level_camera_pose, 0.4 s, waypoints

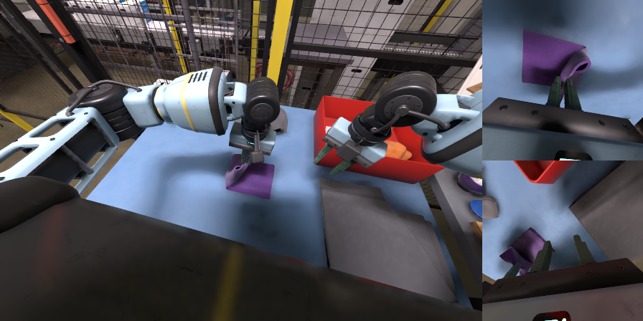R 232 362 245, -17 98 4, 77 16 -62, 43. L 18 401 288, -11 99 2, -97 -11 21, 9. Base. Head 14 54. Camera 500, 0 81 58, 100 0 0
R558590311483598504577516438043 L504600322489599502403489521009 B500500500 E500500

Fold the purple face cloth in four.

R558591311 L514605320482598503404482521006
